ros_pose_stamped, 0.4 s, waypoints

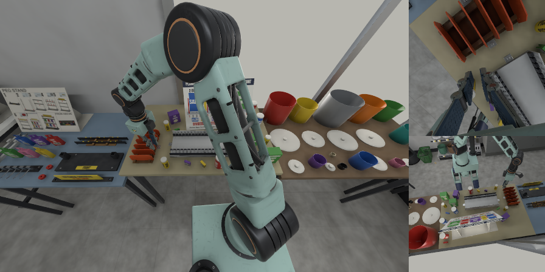R 399 356 929, 0 -1 -100, 93 -38 0, 17. Base. Camera -5 130 1477, 62 -4 -78, -7 -100 0
pose: {position: {x: 0.3994, y: 0.3561, z: 0.9289}, orientation: {x: 0.830, y: 0.557, z: -0.006, w: 0.004}}
gripper: {position: 0.0171}
base: {forward: 0.0000, left: 0.0000, turn_left: 0.000}

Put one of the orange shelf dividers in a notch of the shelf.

pose: {position: {x: 0.3881, y: 0.4442, z: 0.8902}, orientation: {x: 0.726, y: 0.688, z: 0.000, w: 0.007}}
